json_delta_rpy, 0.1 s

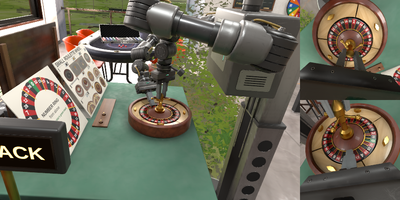R 383 -95 58, -38 64 -67, 86 51 0, 0. L 345 -30 140, 0 0 -100, 72 70 0, 24. Base. Camera 387 861 557, 1 -89 -45, -100 -4 6

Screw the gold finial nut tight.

{"left": {"rotation": {"roll": 0.0, "pitch": 0.0, "yaw": -7.3}, "grip": 0.00}}
